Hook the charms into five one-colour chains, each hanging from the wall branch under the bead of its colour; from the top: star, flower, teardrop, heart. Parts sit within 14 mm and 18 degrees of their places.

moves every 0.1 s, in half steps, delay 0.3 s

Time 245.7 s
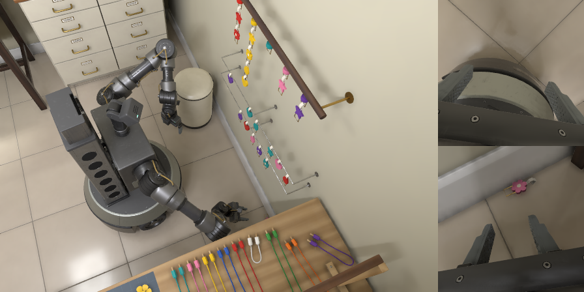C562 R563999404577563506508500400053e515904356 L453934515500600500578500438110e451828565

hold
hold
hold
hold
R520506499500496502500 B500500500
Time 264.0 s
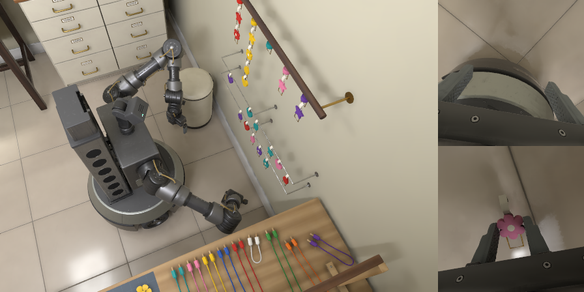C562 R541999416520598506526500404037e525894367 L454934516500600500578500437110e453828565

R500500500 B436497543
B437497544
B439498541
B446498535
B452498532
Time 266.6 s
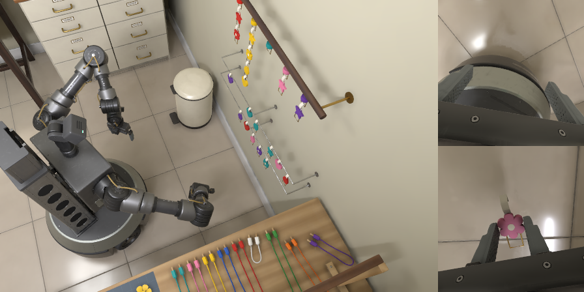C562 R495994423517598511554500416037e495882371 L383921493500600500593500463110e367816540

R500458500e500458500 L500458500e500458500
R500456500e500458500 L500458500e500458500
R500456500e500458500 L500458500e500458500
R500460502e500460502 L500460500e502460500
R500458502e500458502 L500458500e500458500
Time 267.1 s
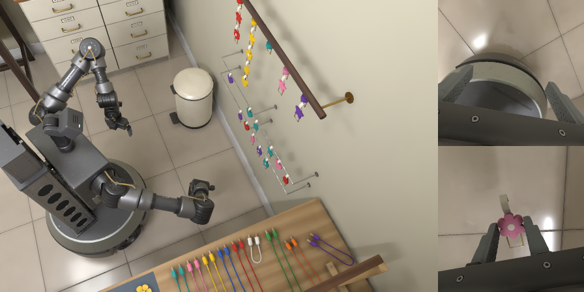C562 R495982423517598511554500416037e495870371 L383909493500600500593500463110e366804540

R500458500e500458500 L500458500e500460500
R500458500e500460500 L500460500e500460500
R500460500e500460500 L500460500e500462500
R500460500e500460500 L500460500e500460500
R500460500e500460500 L500460500e500460500
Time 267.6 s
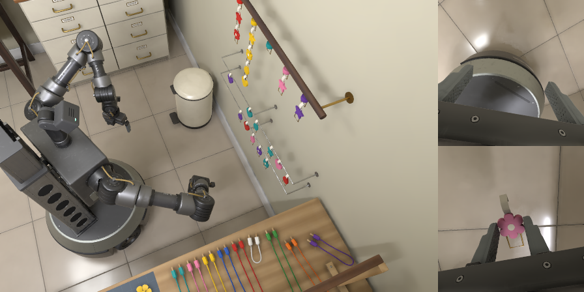C562 R495971423517598511554500416037e495859371 L383898493500600500593500463110e366793540

R500460500e500460500 L500460500e500460500
R500460500e500460500 L500458500e500458500
R500458500e500458500 L500458500e500458500
R500458500e500458500 L500460500e502460500
R500458500e500458500 L500460500e502460500
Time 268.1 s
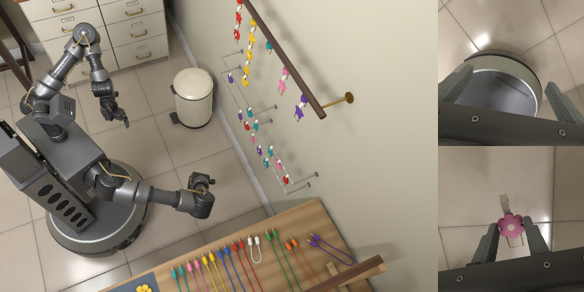C562 R495960423517598511554500416037e495849371 L383888493500600500593500463110e366782540

R500458500e500458500 L500456500e500458500
R500456500e500458500 L500456500e500456500
R500458500e500458500 L498458500e502458500
R500458500e500456500 L498458500e502458500
R500456500e500456502 L500456500e500456500
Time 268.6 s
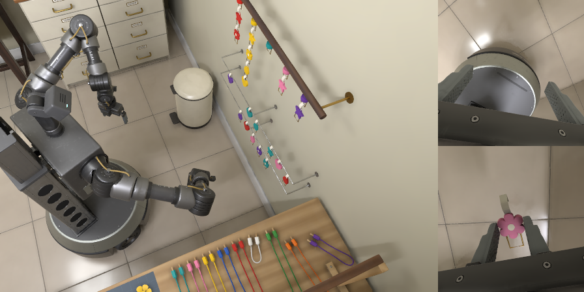C562 R495950423517598511554500416037e495838371 L383877493500600500593500463110e366771540

R500454500e500454500 L500454500e500454500
R500450500e500452500 L500452500e498452500
R500454500e500454500 L500454500e498454500
R500458500e500458500 L500458500e500458500
R500460500e500458500 L500458500e500458500
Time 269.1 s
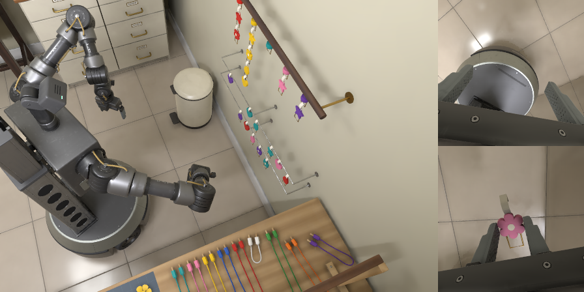C562 R495938423517598511554500416037e495826371 L383865493500600500593500463110e366760540

R500458500e500458500 L500458500e500458500
R500456500e500458500 L500458500e500458500
R500458500e500458500 L500458500e500460500
R500458500e500458500 L500458500e500460500
R500460500e500460500 L500460500e502460500
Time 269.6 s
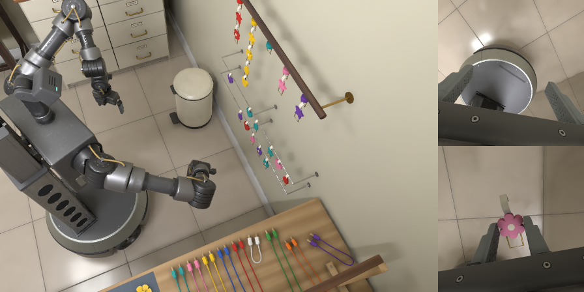C562 R495927423517598511554500416037e495815371 L383854493500600500593500463110e366748540

R500458500e500458500 L500460500e502458500
R500462500e500462502 L498464500e504462501
R500468500e497464504 L500468500e506466501
R500474500e497470504 L500472500e504472501
R498480500e500480502 L500480500e502480500
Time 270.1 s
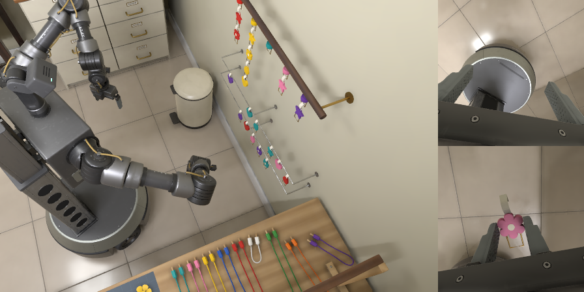C562 R495916423517598511554500416037e495804371 L383843493500600500593500463110e366738540

R498488500e500488500 L500488500e500488500
R500494500
hold
hold
E500492
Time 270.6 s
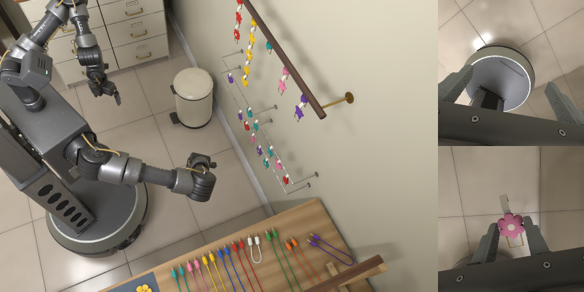C562 R495910423517598511554500416037e494797371 L383837493500600500593500463110e367731540

L498498500 E500468
E500437
E500413
E500407
E500423
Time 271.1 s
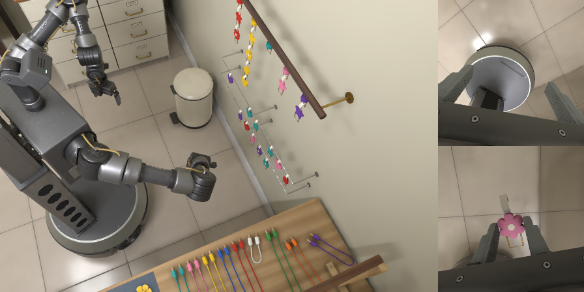C562 R495909423517598511554500416037e494797371 L383837493500600500593500463110e367731540

hold
hold
hold
hold
hold
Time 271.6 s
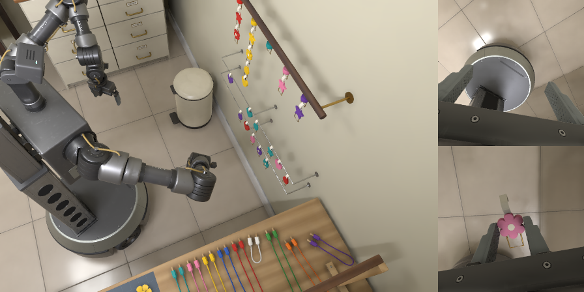C562 R495909423517598511554500416037e494797371 L383837493500600500593500463110e367731540

hold
hold
R506474499500500498500
R512448500503500494500
R520420499504502490500
R526406500504502488500
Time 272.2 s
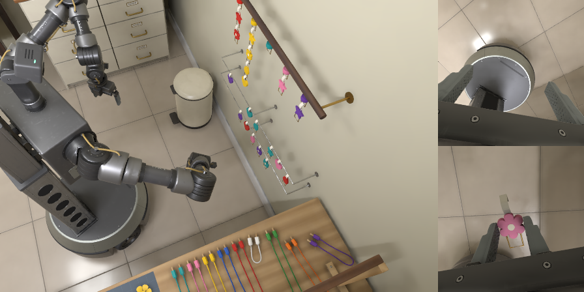C562 R495909423517598511554500416037e494797371 L383837493500600500593500463110e367731540

R530394501506502489500
R528394501506502489500
R528394501506502487500e503442470
R530396501504502487500
R530394501504502487500
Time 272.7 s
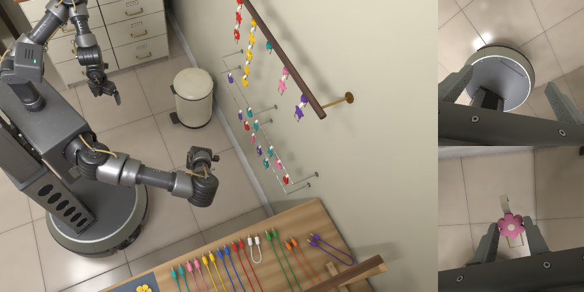C562 R502886423526595515552499415037e496786363 L383837493500600500593500463110e367731540

R530394501506502487500
R532394501507502485500
R532396501507502485500
R532396503507502485500
R532394503507502485500e494452485
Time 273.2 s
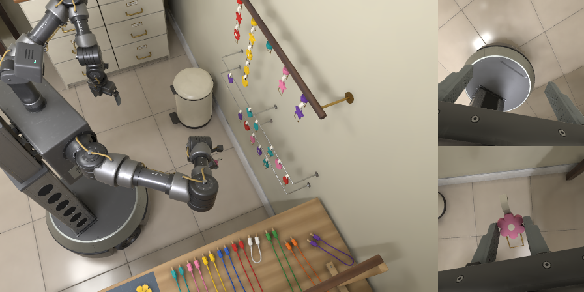C562 R509858423538590520551498414037e496772355 L383837493500600500593500463110e367731540

R532396501507502485500e494456487
R534394504507502485500e492456487
R536394504507502483500e490448486
R536394504509504483500e488438490
R536394502509504481500e485442483
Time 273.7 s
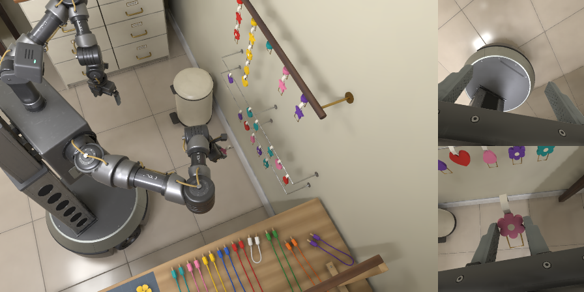C562 R518830424550583525549496413037e494761349 L383837493500600500593500463110e367731540

R536394504509502481500e484448487
R536396504509502481500e486460489
R540394505510502479500e484460487
R542394505512504476500e484464487
R541392507512504476500e488472490
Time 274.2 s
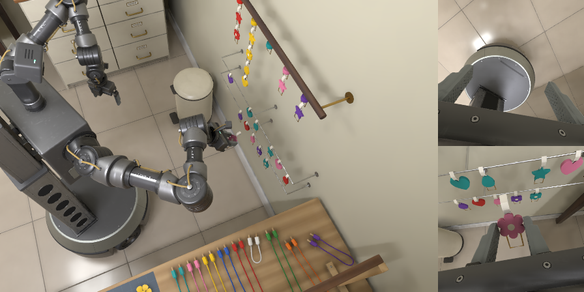C562 R527802425563572530546496412037e491747345 L383837493500600500593500463110e367731540

R543392509513502474500e489480490
R545396510515502472500
R549400510517504468500
R549406510518504466500
R547420512518502466500
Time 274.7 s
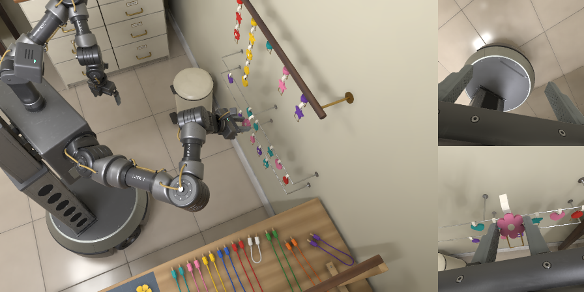C562 R538774426577553535544496410037e487739342 L383837493500600500593500463110e367731540

R544432514518502466500
R540452513517502470500
R535468512515502472500
R525482508512500478500
R515492505509500483500
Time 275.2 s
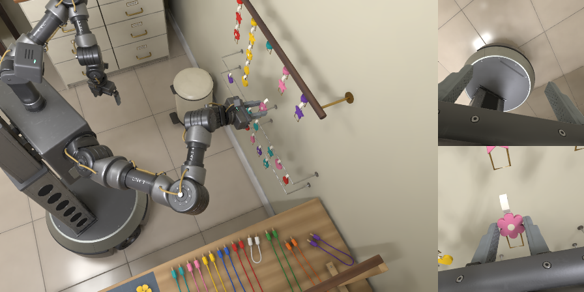C562 R551753429589523539540498408037e487741340 L383837493500600500593500463110e367731540

R508496503
R502500502503500496500
hold
hold
R504486503
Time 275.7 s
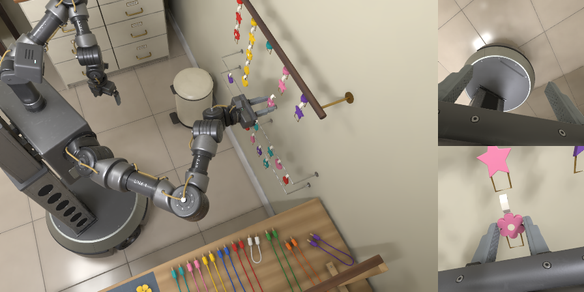C562 R556749431592507539539500408037e487748337 L383837493500600500593500463110e367731540

R512474504
R521478510
R528490513
R528498513
R525502510
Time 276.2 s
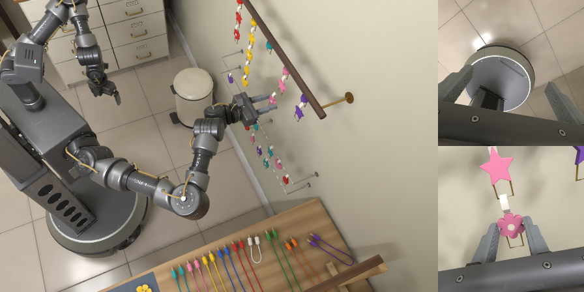C562 R558746432592506539539500408037e488747338 L383837493500600500593500463110e367731540

R513508506
R504516501
R498516500
R498510500
hold
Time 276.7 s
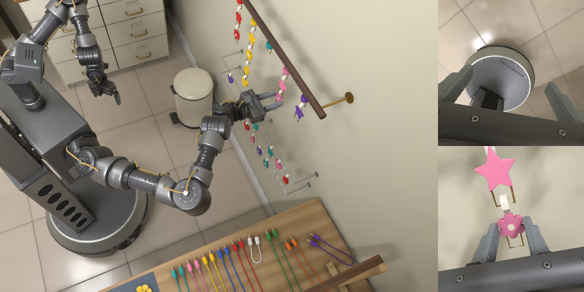C562 R563747434592506539539500408037e489746341 L383837493500600500593500463110e367731540

R500504500
hold
hold
hold
R500500500500500500515
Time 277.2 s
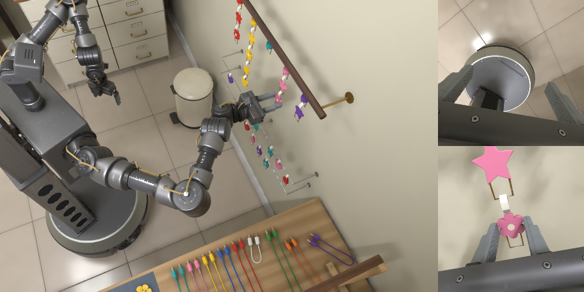C562 R563748434592506539539500408038e489747341 L383837493500600500593500463110e367731540

hold
hold
hold
hold
hold
hold
